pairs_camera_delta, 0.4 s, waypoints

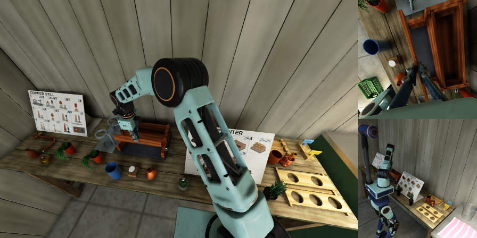R -238 107 723, -1 71 70, 16 -69 70, 8. Base. Camera 758, 0 -71 -71

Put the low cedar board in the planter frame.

position x=-4 y=+29 z=+27 rotation rx=+0.2 ry=-0.3 rz=+0.3 grip=-8 | base forward=+0 left=+0 turn_left=+0.0
